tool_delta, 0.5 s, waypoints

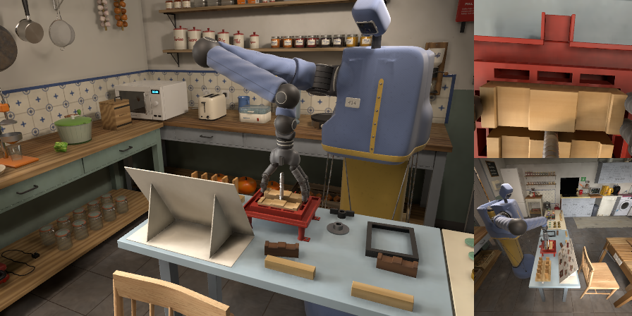R 164 560 1214, 0 100 1, 91 0 -42, 143, tips 0 -83 178, 15 82 179, -15 82 179. Base. Camera 1520, -1 33 94, 100 3 0

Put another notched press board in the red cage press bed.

R500501507500500500485t500525504i500480504m500479504
